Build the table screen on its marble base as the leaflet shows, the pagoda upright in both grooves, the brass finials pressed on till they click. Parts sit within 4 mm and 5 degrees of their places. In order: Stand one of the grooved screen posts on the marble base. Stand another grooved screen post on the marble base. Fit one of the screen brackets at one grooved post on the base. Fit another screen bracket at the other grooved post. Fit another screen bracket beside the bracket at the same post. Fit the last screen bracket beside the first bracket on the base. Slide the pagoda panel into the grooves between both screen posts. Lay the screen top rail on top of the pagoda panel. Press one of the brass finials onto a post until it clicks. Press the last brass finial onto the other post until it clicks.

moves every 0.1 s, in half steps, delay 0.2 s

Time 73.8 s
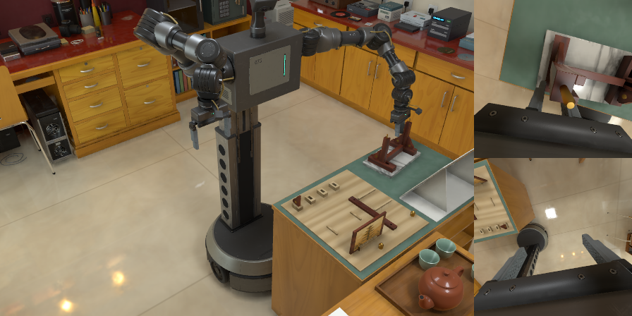C536 R473702545500600500418500443110e429623591 L694807712509599490426500433028e659697758

L494388478502510498500
L487416447504526496500
L478444414505540493500
L465474387507556489500
Re500500500 L452490372507566487500e534486410
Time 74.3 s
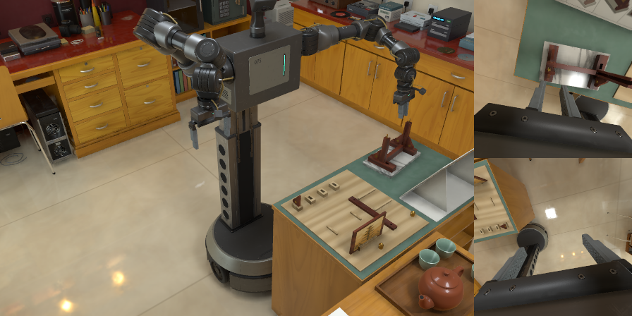C536 R472702546500600500418500443110e429623591 L692781705511599489419503442028e658692761

L440498373509572485500e531484401
L432500376508576483500
L427512390510574483500
L426528401511570485500
L434554420509560487500
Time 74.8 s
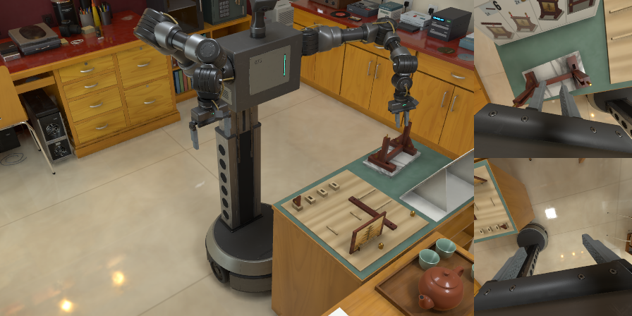C536 R472702545500600500418500443110e429623591 L678779674517598488401517499028e666690736

L446574441507546489500
L462572463505532493500
L478552480502520496500e496522462
L489526493e496510482
hold
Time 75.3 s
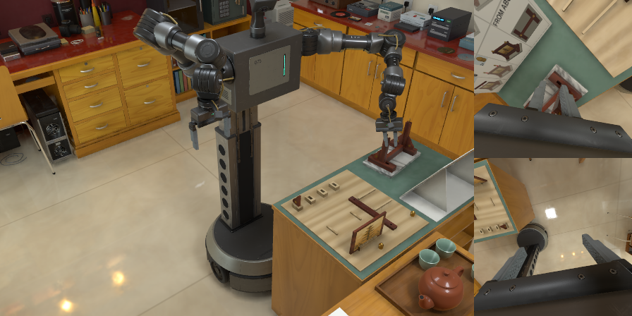C536 R472702545500600500418500443110e429623591 L664794657521597487412524541028e666697717

L498500500500500500500
hold
hold
B500500497
B500500486
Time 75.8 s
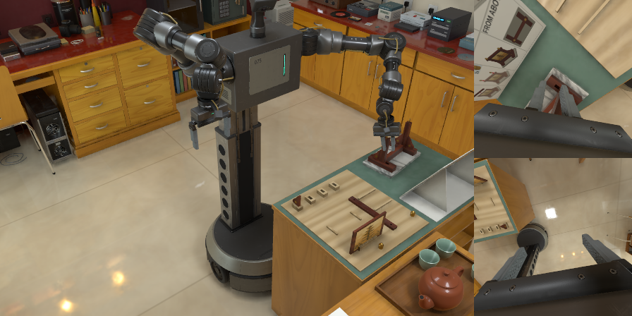C536 R472702545500600500418500443110e429623591 L663796657522597487413525543028e666697716

L500500502 B500500471
R496500500 L498498498 B500500456
R492502499 L496498496 B500500444
B500500434
L498500498 B500500428
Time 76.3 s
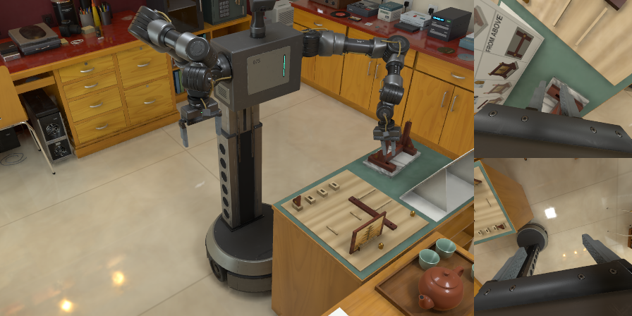C536 R458702550500600500413500451110e417623602 L659796642520597485418525551028e667697697

R498500502 B500500426
L500500500 B500500426
R500498502 B500500429
B500500438
B500500447
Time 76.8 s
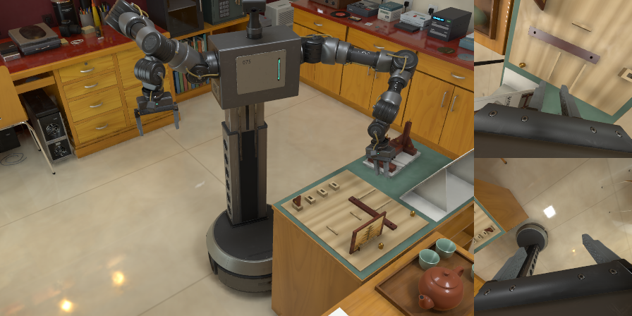C536 R420702568500600500403500475110e394624630 L638796605515597480434525571028e661697655

L502500502 B500500460
R504498500 B500500475
R506498499 L504500504
R508498497 L506502503
hold
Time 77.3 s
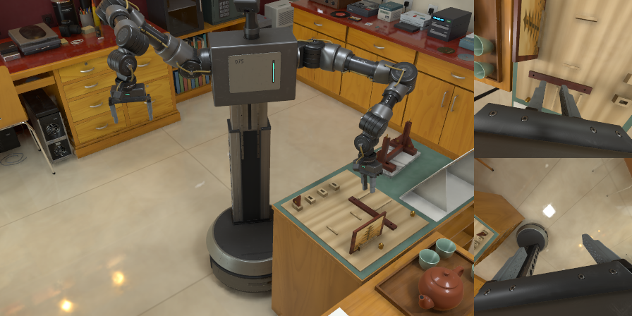C536 R401702583500600500400500490110e386623645 L622796586512597478446525580028e654697636

R502500500
hold
hold
L498498500
hold
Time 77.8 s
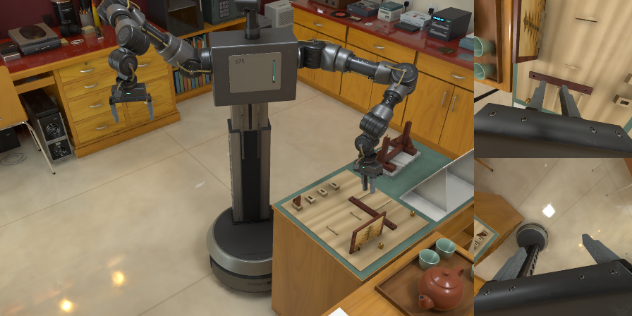C536 R402702583500600500401500490110e386623644 L623796587512597478446525580028e654697637

hold
hold
L496500500500502500500
L482502498500510498500
L459506496501520494500
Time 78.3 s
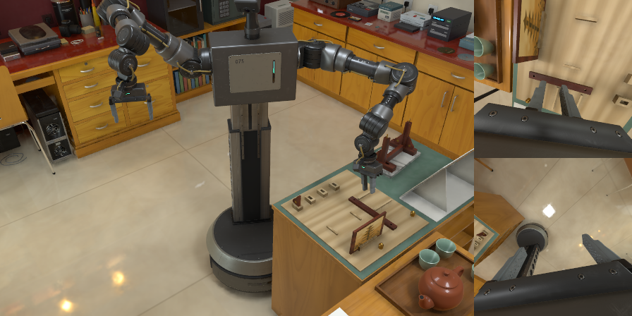C536 R402702583500600500401500490110e386623644 L623796587512597478446525580028e654697637

L423510493503538488500
L393514494504554482500
L371514500504568478500
L362514511506574473500e384514395
L362514527507576473500e366514398
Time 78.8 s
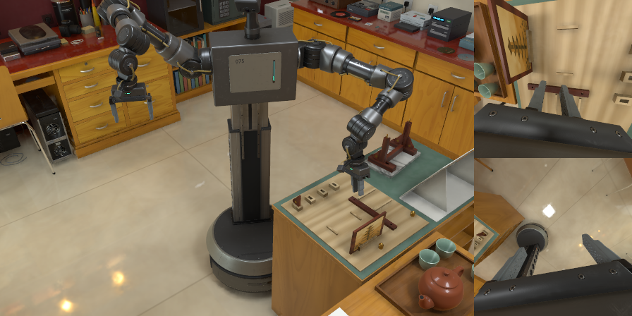C536 R402702583500600500401500490110e386623644 L606799586515596476475527593028e641700621

L365514539507576471500e346512402
L368516553509576471500e319506411
L375516562509574471500e290492424
L386514573509570471500e278496449
L397514576509566471500e281506477
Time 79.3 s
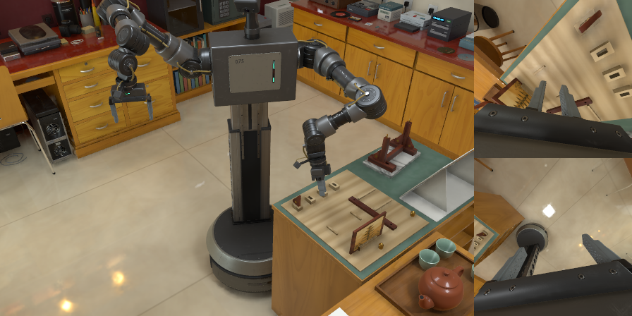C536 R402702583500600500401500490110e386623644 L572803594519593470544519588028e599702597

L422522566510552477500e329522502
L448528549506536483500
L476528526503520492500
L493522511
L502512500
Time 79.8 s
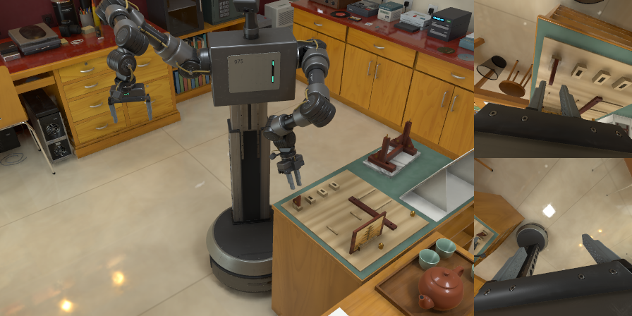C536 R401702583500600500401500490110e386623644 L551808610524591466581501558028e562707596

hold
hold
L498498500
hold
hold
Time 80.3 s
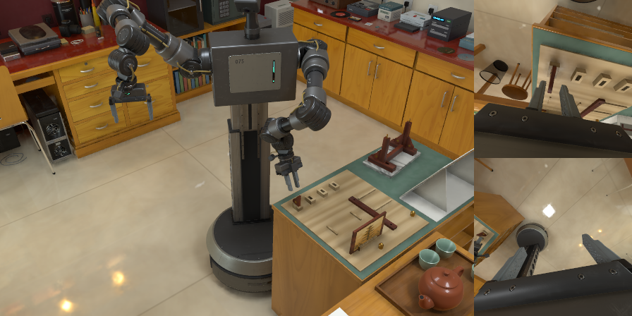C536 R402702583500600500401500490110e386623644 L551810610523591466582500557028e562708596

hold
hold
hold
L504510496
L507522489
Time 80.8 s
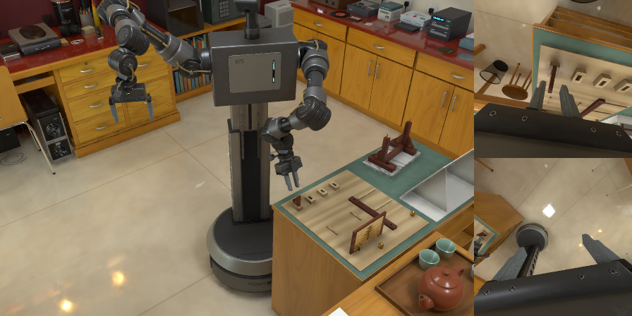C536 R402702583500600500401500490110e386623644 L551810610523591466582500557028e562708596

L512540483
L516550478500498500500
L516554478
L512544483
L507530489
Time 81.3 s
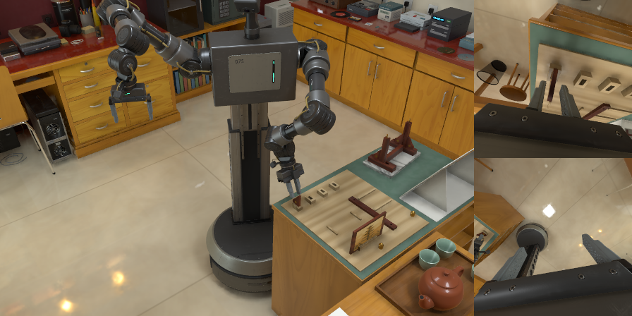C536 R402702583500600500401500490110e386623644 L554820606524591467581500558028e569715597

L504516496e518518504
L502506498e514512503
Le508506501
hold
L500500500502500500472
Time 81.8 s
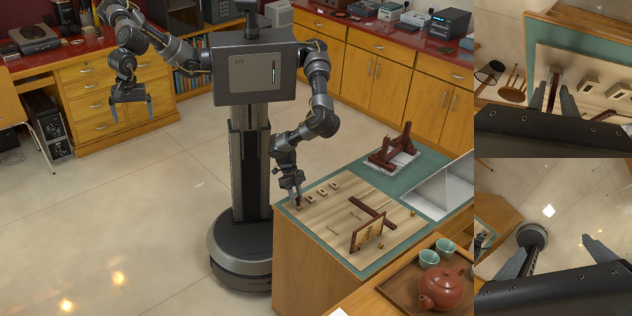C536 R402702583500600500401500490110e386624644 L555824604524591466581500558028e572719598

hold
L500500500500500500500
hold
hold
hold
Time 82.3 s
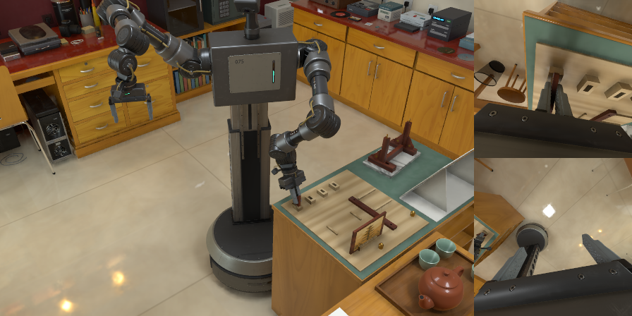C536 R402702583500600500401500490110e386623644 L555824604524591467581500558009e572719598

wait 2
L500492500
L502480500
L508464501500496502500
L520456502499488506500
L549458503499470514500
L577466505500452522500
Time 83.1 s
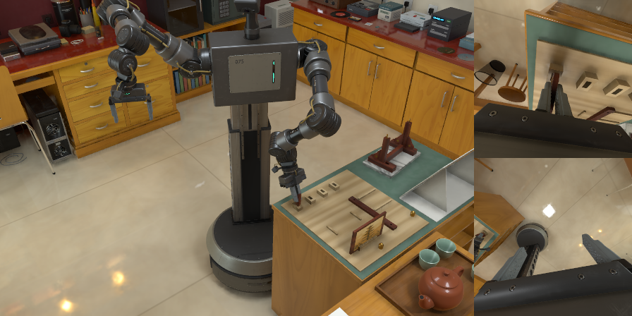C536 R402702583500600500401500490110e386623644 L556819604523592467580501560009e575714596

L604480512501436530500
L618492519501426534500
L627496524503418534500
L623496528505416534500
L618496533507414531500e694496638
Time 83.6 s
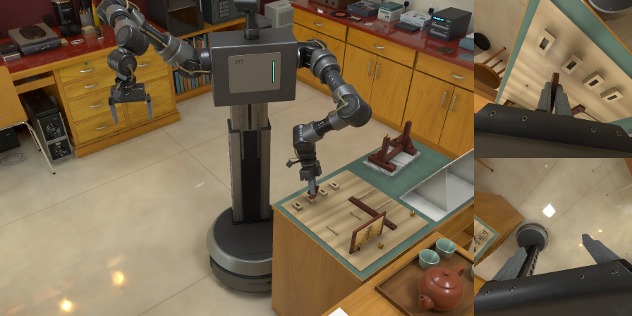C536 R402702582500600500401500490110e386624644 L579813607516596477540515591009e617707605

L616496537509416527500e668508657
L619496543512416523500
L617496545514414521500
L613494548516414517500
L609494552517414514500
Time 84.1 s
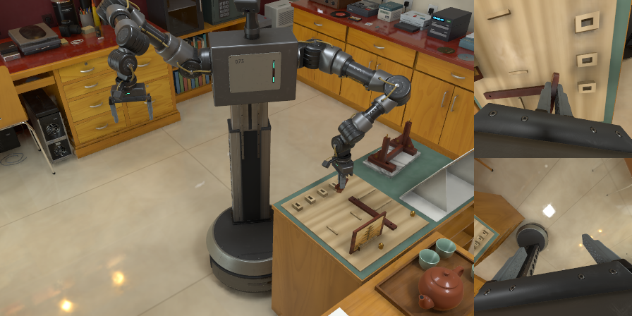C536 R402702583500600500401500490110e386623644 L609812617503600493463508593009e656705640

L608494558521414512500
L606496562523414510500
L605496568525414506500
L603494571526416504500
L601494573528418501500
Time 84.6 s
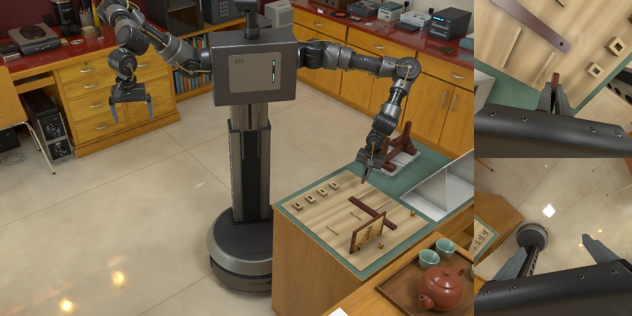C536 R402702583500600500401500490110e386623644 L636811631491599508409488541009e667700666

L600494579532416499500
L596494583534418497500
L593494586534420495500
L576498581531432493500
L559502575527444491500
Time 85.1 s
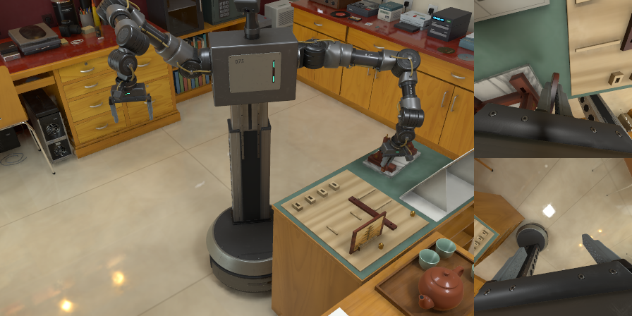C536 R402702583500600500401500490110e386623644 L662810651478595523407487465009e669699678

L528508558520464494500
L504514542510482497500
L492514525504494498500
L491510515
hold
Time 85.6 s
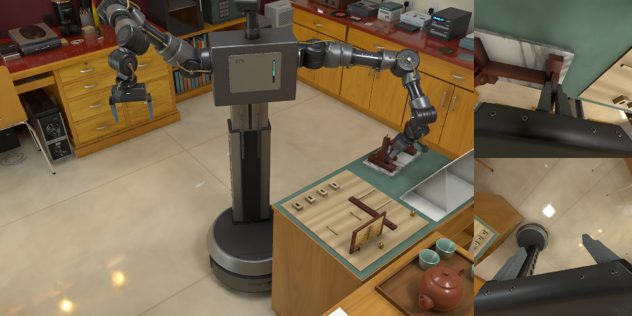C536 R402702583500600500401500490110e386623644 L671811666473591530425500433009e669701680

L498502502
hold
hold
hold
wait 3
L498502500
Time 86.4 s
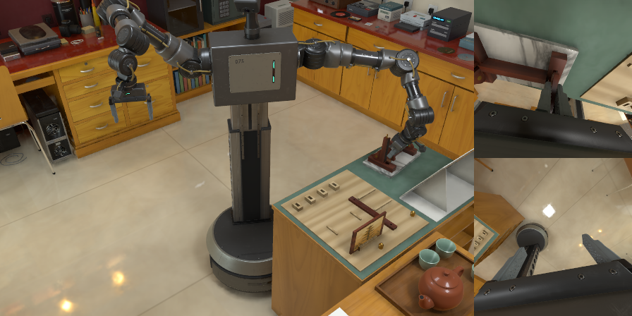C536 R402702583500600500401500490110e386623644 L670812667473591530426500433009e669701681

L496506502
L494508505500500502500
L494510505
L496510504
L496512502
L498512500
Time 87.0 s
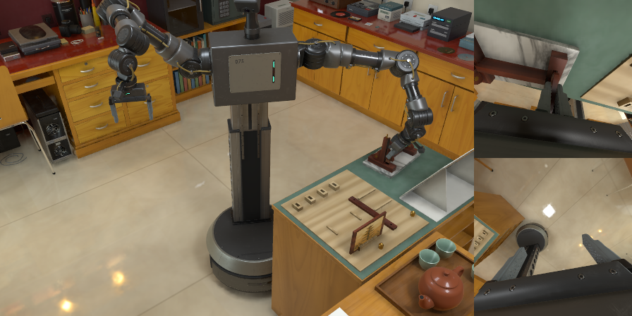C536 R402702583500600500401500490110e386623644 L669815668472591530426500433009e669702680

L500512500
L500510500
L500510500
L500512500
L500512500
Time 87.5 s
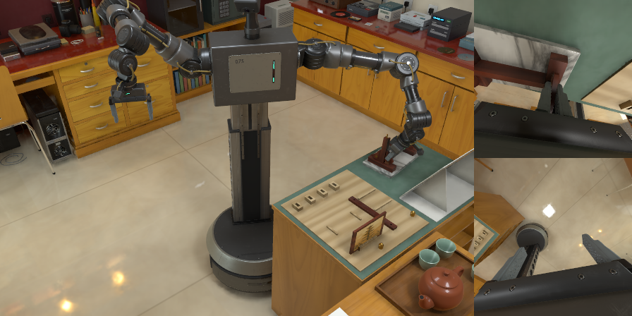C536 R402702583500600500401500490110e386623644 L669818668472591530426500433009e669703678

L500512500
L500512500
hold
hold
hold
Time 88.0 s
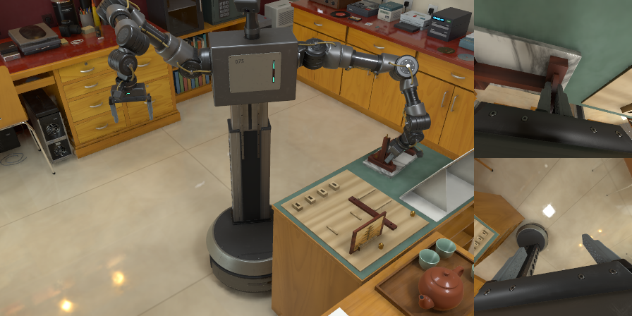C536 R402702583500600500401500490110e386623644 L669820668472591530426500433009e668705677

hold
L502500500
hold
hold
hold
L500500500
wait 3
L500500500500500500519
hold
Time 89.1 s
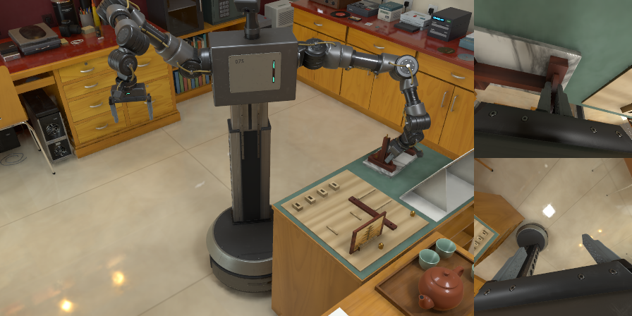C536 R402702583500600500401500490110e386623644 L669820668472591530426500433009e668705677

hold
hold
L500498500
L500490500
L500480498
